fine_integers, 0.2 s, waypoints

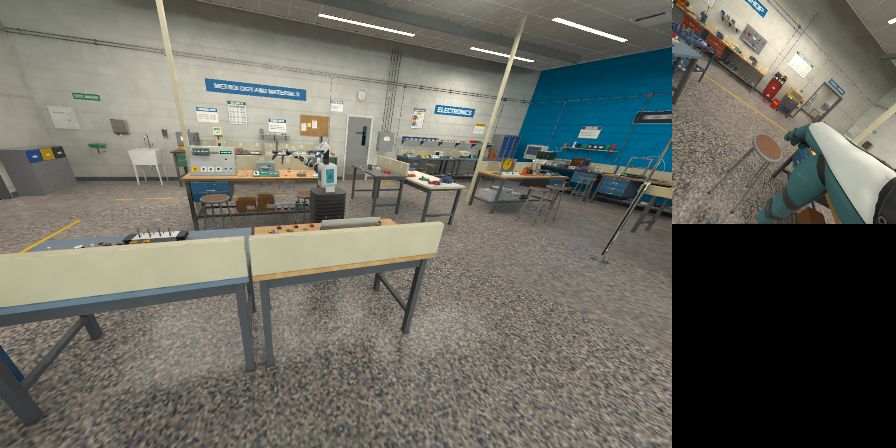R 467 -411 405, 43 -9 -90, 88 -18 44, 96, tips 15 -12 123, 21 106 124, 4 106 125, -13 107 122, -28 104 102. Base. Camera 939 2348 819, -39 -83 -40, -92 40 6
46715,-41060,40504,21390,17519,4012,9600,1495,-1205,12306,2111,10565,12424,395,10633,12532,-1254,10669,12163,-2814,10436,10223,0,0,0

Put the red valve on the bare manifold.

46685,-41031,40530,21378,17515,4011,9600,1492,-1200,12307,2113,10562,12425,393,10631,12533,-1256,10666,12164,-2816,10434,10224,4770,-804,181
